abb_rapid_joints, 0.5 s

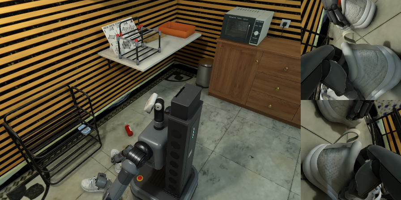R joints 19 23 -72 71 -20 -30 36, 485 -14 62, 33 -23 -92, 57 82 0, 71, tips 17 5 125, 28 94 126, 6 92 124, -17 92 121. L joints 10 47 -61 81 5 -8 5, 484 231 62, 36 19 -92, -47 89 0, 73, tips 16 5 124, 27 -86 125, 6 -84 125, -16 -82 121. Torso joints 124. Base. Camera -398 788 1642, 43 -67 -60, -85 -53 -2
T_ROB_R: MoveAbsJ [19.4,22.6,-71.9,71.3,-19.7,-29.7,35.6], vmax, fine, tool0;
T_ROB_R: g_MoveTo 71.4;
T_ROB_R: Set_thumb [16.7,5.2,124.9];
T_ROB_R: Set_index [27.8,94.0,126.4];
T_ROB_R: Set_middle [5.6,92.2,124.5];
T_ROB_R: Set_ring [-16.6,91.6,121.2];
T_ROB_L: MoveAbsJ [10.0,47.4,-61.0,80.8,4.6,-7.5,5.3], vmax, fine, tool0;
T_ROB_L: g_MoveTo 72.9;
T_ROB_L: Set_thumb [16.4,4.7,124.3];
T_ROB_L: Set_index [27.1,-85.8,125.0];
T_ROB_L: Set_middle [5.6,-83.7,125.2];
T_ROB_L: Set_ring [-15.7,-81.8,120.7];
Set_torso [124.1];
Set_base [0.0,0.0,0.0];

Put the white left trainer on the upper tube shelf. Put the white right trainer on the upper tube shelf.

T_ROB_R: MoveAbsJ [20.4,25.5,-73.4,77.3,-17.2,-33.4,35.1], vmax, fine, tool0;
T_ROB_R: g_MoveTo 56.9;
T_ROB_R: Set_thumb [19.8,37.3,121.1];
T_ROB_R: Set_index [27.3,85.6,127.8];
T_ROB_R: Set_middle [5.6,75.9,122.6];
T_ROB_R: Set_ring [-16.5,91.9,121.2];
T_ROB_L: MoveAbsJ [9.3,50.1,-60.7,85.5,4.4,-9.6,6.3], vmax, fine, tool0;
T_ROB_L: g_MoveTo 57.3;
T_ROB_L: Set_thumb [17.2,-21.2,126.7];
T_ROB_L: Set_index [25.0,-65.9,122.9];
T_ROB_L: Set_middle [5.6,-71.2,122.6];
T_ROB_L: Set_ring [-15.7,-77.8,120.9];
